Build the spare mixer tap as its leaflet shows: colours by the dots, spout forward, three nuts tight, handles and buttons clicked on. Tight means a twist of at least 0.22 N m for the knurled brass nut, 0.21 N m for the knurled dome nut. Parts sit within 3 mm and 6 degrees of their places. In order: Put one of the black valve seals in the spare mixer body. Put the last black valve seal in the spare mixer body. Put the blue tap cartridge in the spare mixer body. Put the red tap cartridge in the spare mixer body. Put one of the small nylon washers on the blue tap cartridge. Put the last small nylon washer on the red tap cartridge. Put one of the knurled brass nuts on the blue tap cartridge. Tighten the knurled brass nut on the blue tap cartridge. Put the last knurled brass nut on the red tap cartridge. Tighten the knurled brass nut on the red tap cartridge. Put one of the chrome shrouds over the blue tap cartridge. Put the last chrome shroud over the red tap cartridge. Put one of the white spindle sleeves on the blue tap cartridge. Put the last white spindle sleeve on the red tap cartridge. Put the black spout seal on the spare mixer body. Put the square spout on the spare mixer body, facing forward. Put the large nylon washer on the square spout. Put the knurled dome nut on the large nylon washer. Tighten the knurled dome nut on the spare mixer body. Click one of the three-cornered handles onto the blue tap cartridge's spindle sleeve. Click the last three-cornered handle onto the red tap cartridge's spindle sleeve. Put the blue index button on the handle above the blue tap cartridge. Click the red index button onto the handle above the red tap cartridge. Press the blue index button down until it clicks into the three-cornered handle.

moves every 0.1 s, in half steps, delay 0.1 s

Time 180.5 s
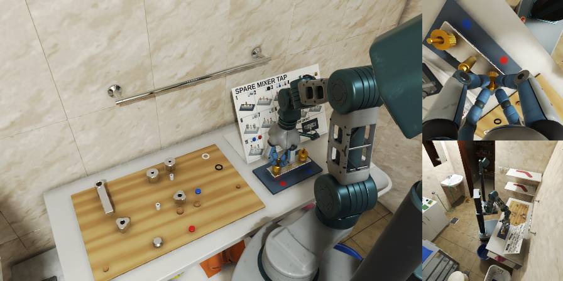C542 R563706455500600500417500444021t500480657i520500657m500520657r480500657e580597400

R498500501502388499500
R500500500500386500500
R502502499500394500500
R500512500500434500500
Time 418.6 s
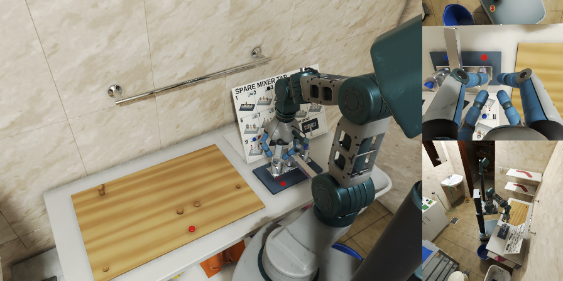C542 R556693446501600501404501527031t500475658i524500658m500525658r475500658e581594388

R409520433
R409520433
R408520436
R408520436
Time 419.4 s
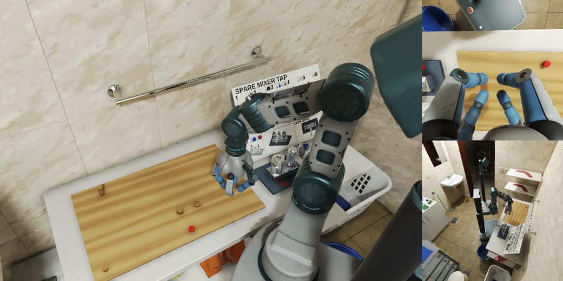C542 R518702418501600501404501527031t500475658i524500657m500525658r475500658e569593393

R413520432
R411520439
R420522444
R436524453
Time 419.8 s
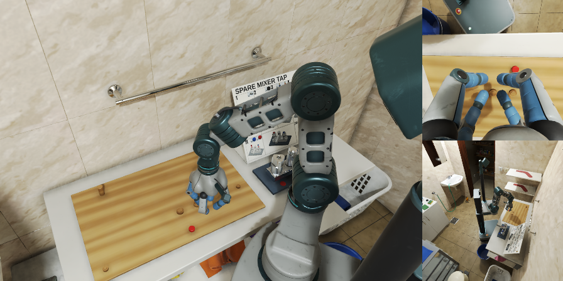C542 R498706404501600500404501527031t500475658i524500657m500525658r475500658e553595395

R454528467
R474530482
R490524493
hold
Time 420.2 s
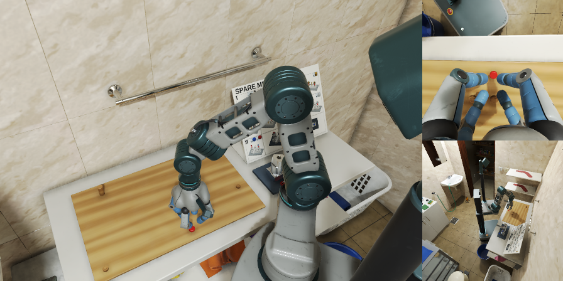C542 R488712397501600500404501527031t500475658i524500657m500525658r475500658e541598395

R500502500
hold
R500500500
R500504500
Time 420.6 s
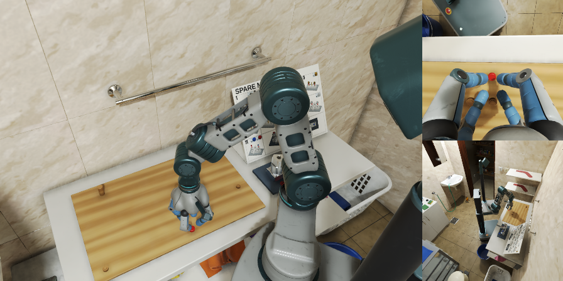C542 R488714396500600500404500527031t500475658i524500657m500525658r475500658e539598395

R500514500
R500520500
R501522502500498500500
R501522502
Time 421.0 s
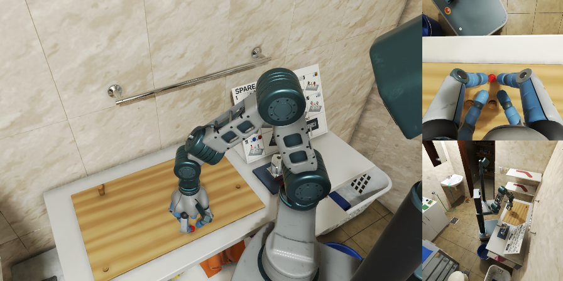C542 R488717396500600500404500526031t500475658i524500657m500525658r475500658e538599395

R500522500
R500524500
R500524500
R500522500
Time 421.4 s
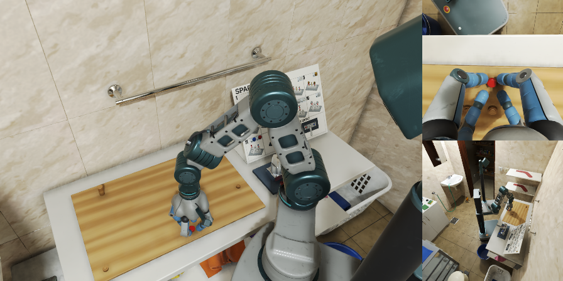C542 R488722397500600500403500526031t500475658i524500657m500525658r475500658e534601395

R500518500
R500512500
hold
hold
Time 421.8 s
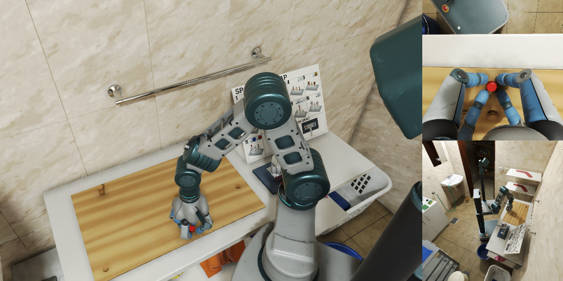C542 R488725397500600500403500526030t500475658i524500657m500525658r476500658e531602396

Rt500505500i495500500m500495500r505500500
hold
Rt500506500i495500500m500494500r505500500
Rt500505500i495500500m500494500r505500500
Rt500505500i495500500m500495500r505500500
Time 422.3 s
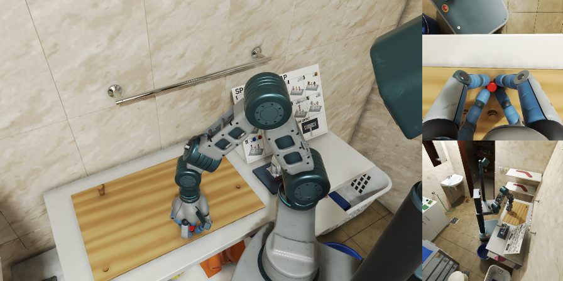C542 R488725397500600500403500526021t500480658i520500658m500520658r480500658e531602395

Ri495500500m500497500r506500500
Rt500503499i496500498m500495498r504500498
R502502499t500506496i492500495m500491495r509500495
R502496499i490500494m500489494r510500494
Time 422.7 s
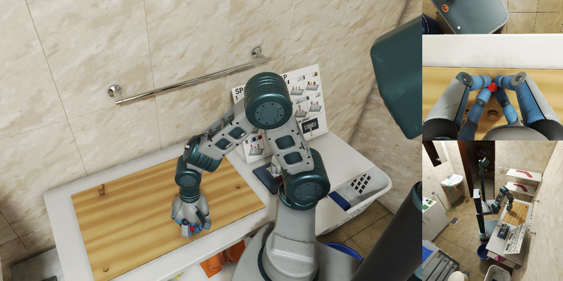C542 R488724397500600500403500526016t500483658i517500658m500518658r482500658e531602395

R500486500i491500495m500490495r509500495
R500476500
R500472500
R500472500
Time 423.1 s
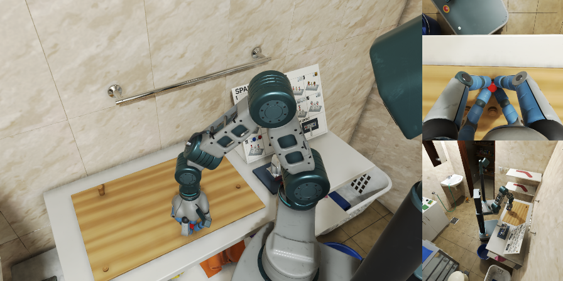C542 R488721397500600500403500526015t500483657i517500657m500517657r483500657e533601395

R500474500
R500472500
R500478500
R500490500
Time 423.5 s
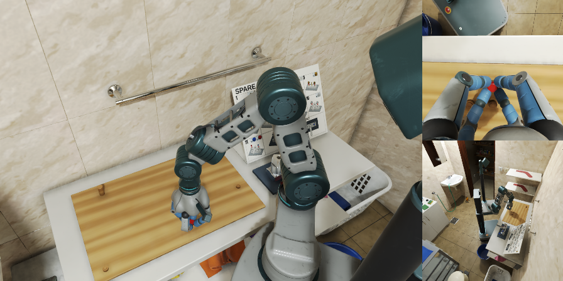C542 R488715397500600500403500526015t500483657i517500657m500517657r483500657e538599395

hold
hold
R517496513
R534490527
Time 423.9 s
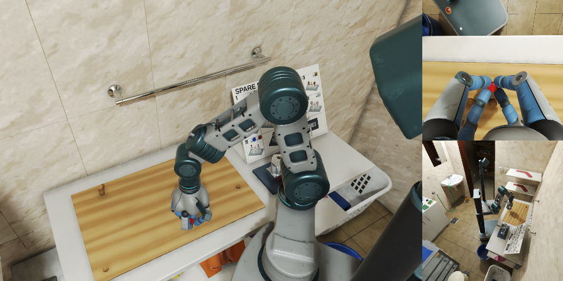C542 R488714397500600500403500526015t500483657i517500657m500517657r483500657e539598395

R555484544
R569480554
R580476563
R585474566
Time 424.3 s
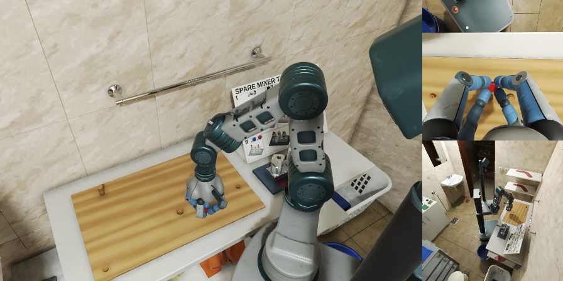C542 R500711406500600500403500526015t500483657i517500657m500517657r483500657e550596396

R587474568
R585476569
R588476570
R588474570
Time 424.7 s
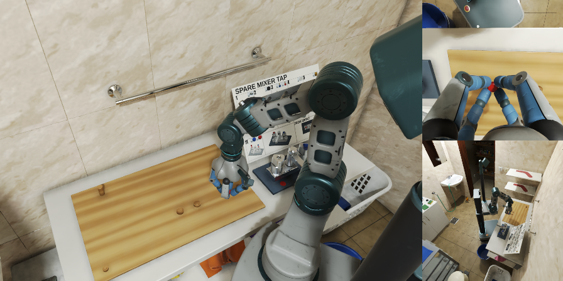C542 R519705421500600500403500526015t500483657i517500657m500517657r483500657e566594394

R587474568
R585474569
R585474569
R588474570
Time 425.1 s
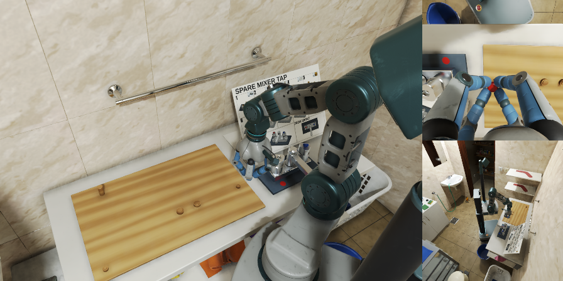C542 R538700436500600500403500526015t500483657i517500657m500517657r483500657e575594391

R585476566
R582478564e519504513
R568486557
R559496546
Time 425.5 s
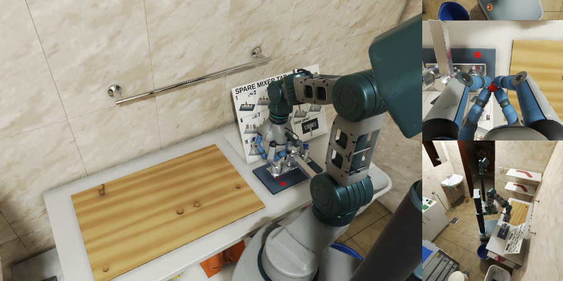C542 R556695450500600500403500526015t500483657i517500657m500517657r483500657e580594391

R536512533502502499500
R520520517
R509516506
hold
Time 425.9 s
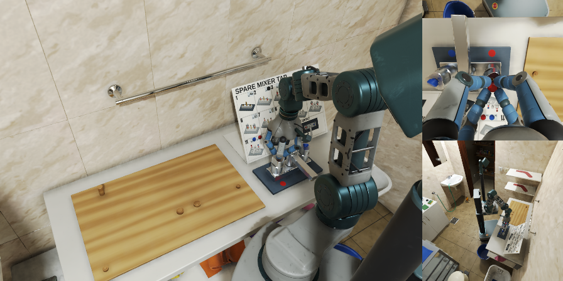C542 R563697455500600500404500526015t500483657i517500657m500517657r483500657e581595396

hold
hold
hold
R499504498
R499508498
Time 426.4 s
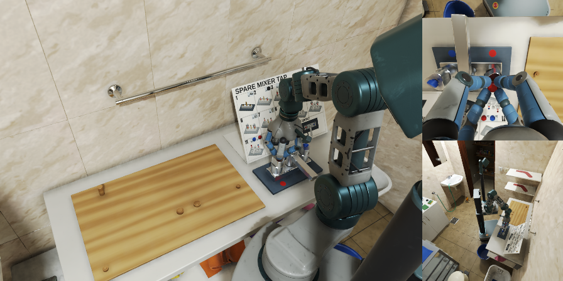C542 R563697456500600500404500526015t500483657i517500657m500517657r483500657e581595396

R500510500
R500508500
R500506500
hold
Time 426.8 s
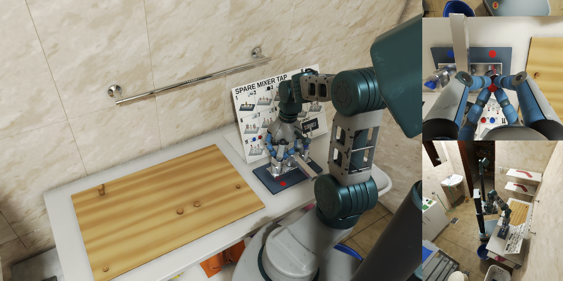C542 R563699455500600500404500526015t500483657i517500657m500517657r483500657e580596397

hold
Rt500502499i496500498m500495498r505500498
Rt500501500i501500500m500501500r500500501
Rt500498500i502500500m500502500r498500500
Rt500496500i504500500m500504500r496500500
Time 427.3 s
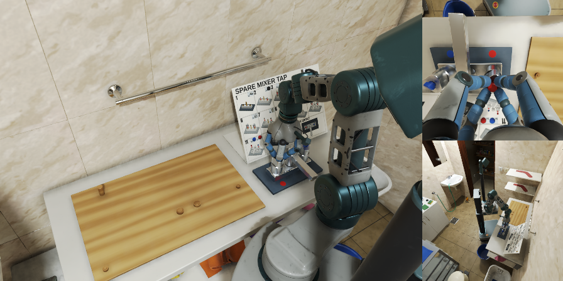C542 R563699455500600500404500526016t500483657i518500657m500518658r482500658e580596397

Rm500504500r495500500
Rt500497500i503500500r497500500
hold
Rm500503501
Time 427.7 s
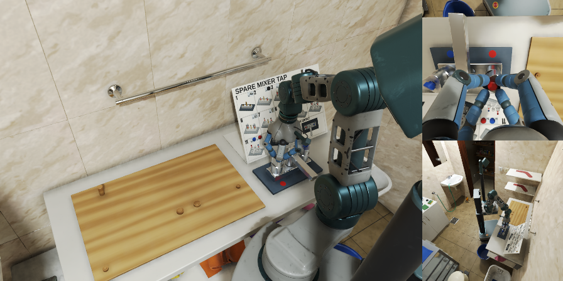C542 R563700455500600500404500526024t500478657i521500657m500521657r478500658e580596397

R500496500m500502500
R500490500i501500500m500501500r499500500
R500484500t500499500
R498480501
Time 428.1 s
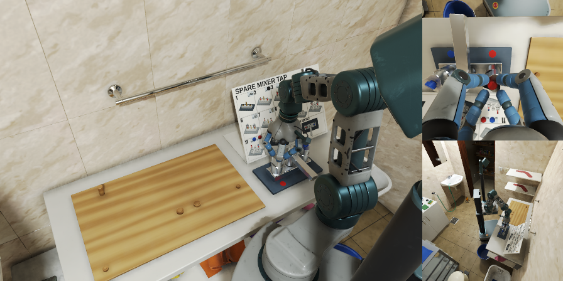C542 R563698455500600500404500526026t500478657i522500657m500523658r477500658e581596397

R500484500
hold
R500498500
hold
hold
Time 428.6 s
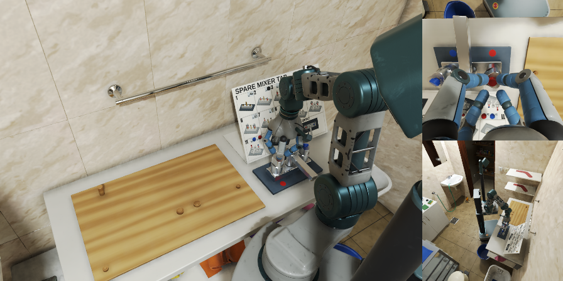C542 R563696455500600500404500526027t500477657i523500657m500523658r477500658e581595395

Rt500504500i495500500m500495500r505500500
hold
Rt500505500m500495500r505500500
Rt500505500i495500500m500495500r506500500
Rt500505500i495500500m500495500r506500500
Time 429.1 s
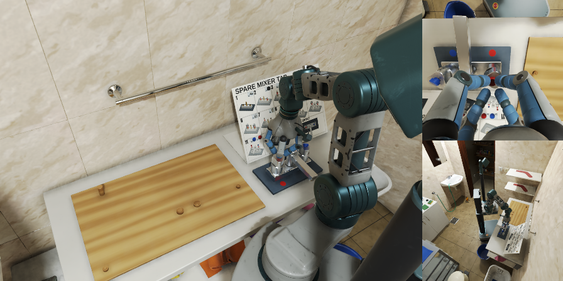C542 R563696455500600500404500526017t500482657i518500657m500518658r482500658e581595395

Rt500505500i495500500m500495500r506500500
Rt500505500i495500500m500495500r506500500
Rt500505500i495500500m500495500r506500500
Rt500505500i495500500m500494500r506500500
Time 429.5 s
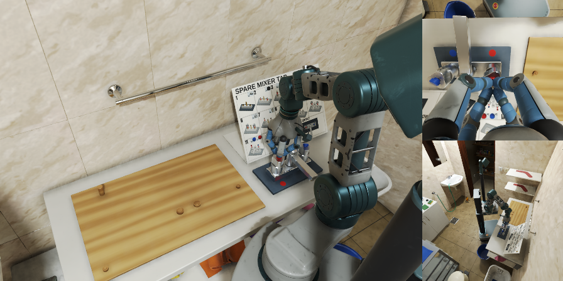C542 R563696455500600500404500526006t500488658i513500658m500513658r488500658e581595395

Rt500506500i494500500m500494500r506500499
R500504500t500503498i497500498m500496498r505500497
R500508500t500508496i490500495m500489494r512500494
R500512500t500512493i483500491m500483490r518500490
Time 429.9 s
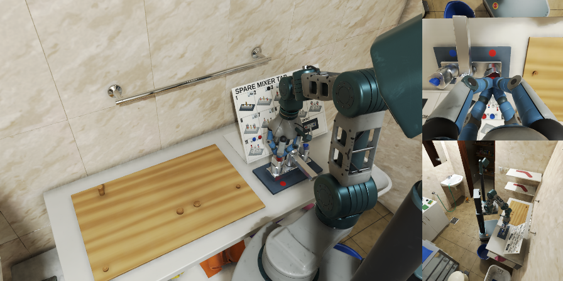C542 R563696455500600500404500526004t500489659i512500659m500512659r489500659e581595395

R500514500t500516492i478500488m500477487r524500487
R500510500r523500486
Rr523500486
Ri479500487
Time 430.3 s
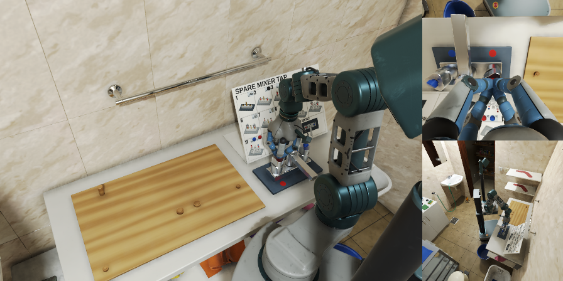C542 R563698456500600500404500527001t500490658i510500658m500510659r491500659e581595396

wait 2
R500500500t500508495i487500492m500486491r516500491
R500492500t500478504i519500503m500518503r482500503
R500488500t500448503i550500503m500550503r451500503
R500486500t500436500i565500500m500565500r437500500
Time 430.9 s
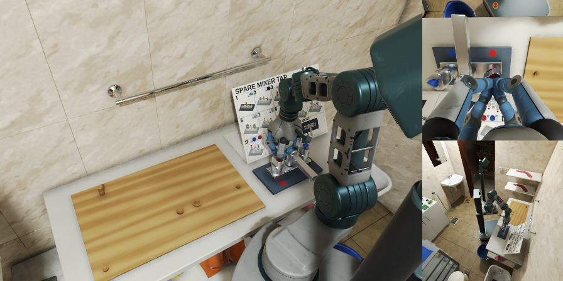C542 R563697456500600500404500526006t500487659i512500658m500512659r489500659e581595396

R503478500t500456496i552500497m500553496r450500497
R508468501t500477495i529500495r469500494
R521454502
R535446504
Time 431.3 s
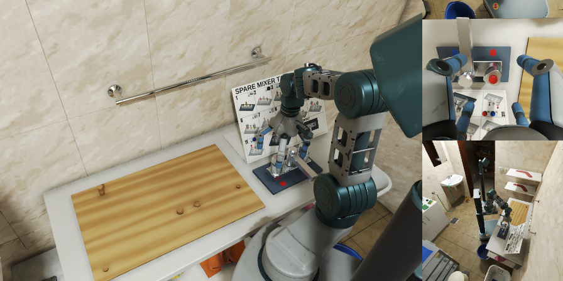C542 R564692456500600500404500526133t500424659i575500659m500575659r427500660e581595393

R545444507
R549446506
R545454507
R538462505
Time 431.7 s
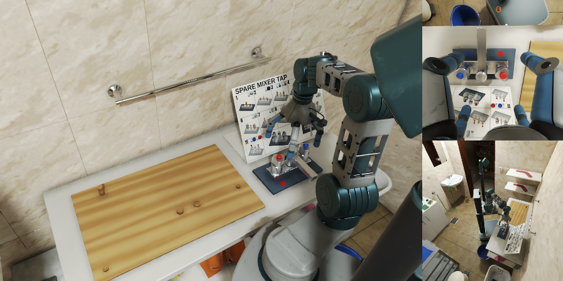C542 R573681457500600500404500526140t500420658i579500658m500579658r420500657e584594389

R528472504
R520480503
R511488502
hold
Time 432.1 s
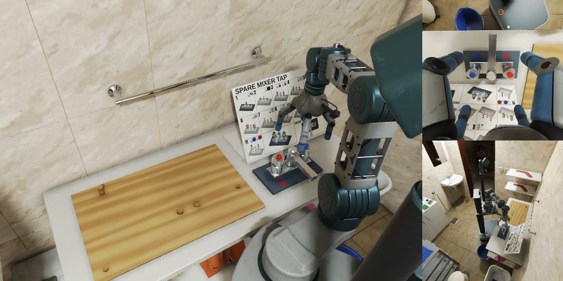C542 R579674458500600500404500526140t500420658i579500658m500579658r420500657e586594387

hold
hold
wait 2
Rt500498500i508500499m500502500r493500499
Rt500494501i518500496m500507501r478500495
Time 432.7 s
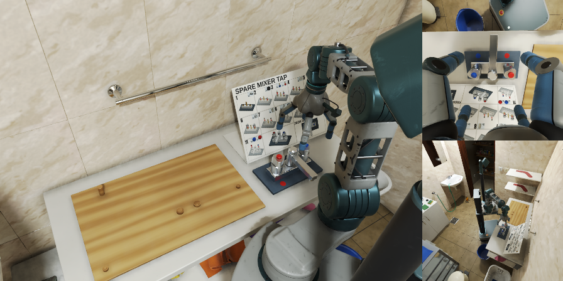C542 R580674458500600500404500526140t500420658i580500658m500579658r420500657e586594387

Rt500489500i532500489m500511500r464500487
Rt500489500i537500482m500511500r465500483
Rr479500488
Rr490500493
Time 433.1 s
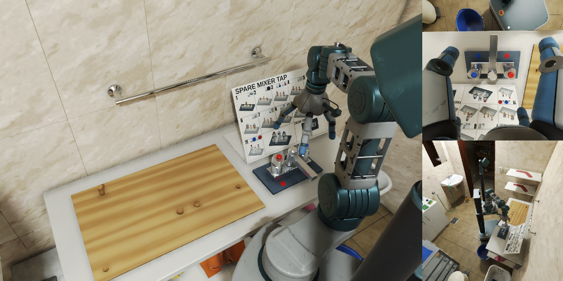C542 R580674458500600500404500526160t500408658i615500645m500591658r384500644e586594387

Rr495500495
Ri502500498
R501502502t500506500m500494500
R507512510494496502500t500512500m500488500
R513524521490494503500
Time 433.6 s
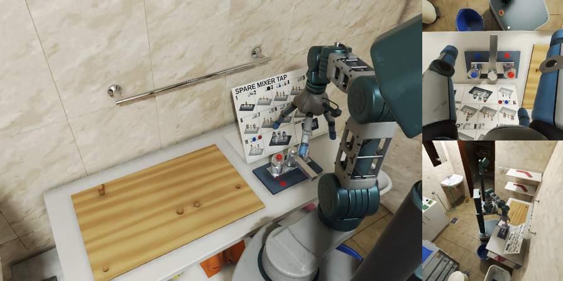C542 R580674458500600500404500526160t500408658i624500639m500592658r376500639e586594387

R519536533484492502500t500510499m500490499
R523544538480490503500t500511499m500490499
R526550543478488504500t500511500m500489500
R529552543478488504500t500512500m500489500
